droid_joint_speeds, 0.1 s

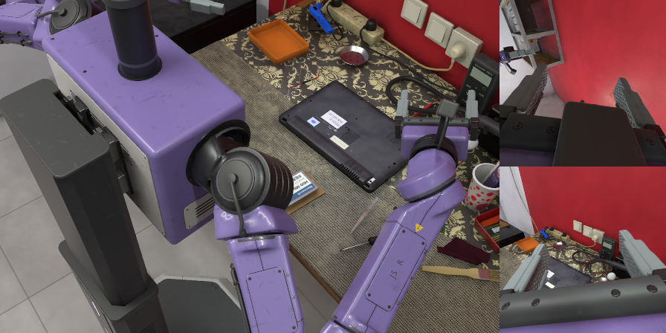R joints 129 132 67 144 105 40 -54, 422 -314 448, 83 56 -9, 56 -80 22, 94. L joints 121 120 57 140 -22 -41 103, 408 234 394, 56 -82 -7, 80 52 30, 94. Torso joints 785. Base. Camera -245 -618 1096, 40 48 -78, 76 -65 -1

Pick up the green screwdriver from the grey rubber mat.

[0.00, 0.01, 0.00, 0.00, 0.00, 0.01, -0.01, 0.00, 0.00, 0.00, 0.00, 0.00, 0.00, 0.00, 0.00, 0.00, 0.000, 0.062, 0.000, 0.00]
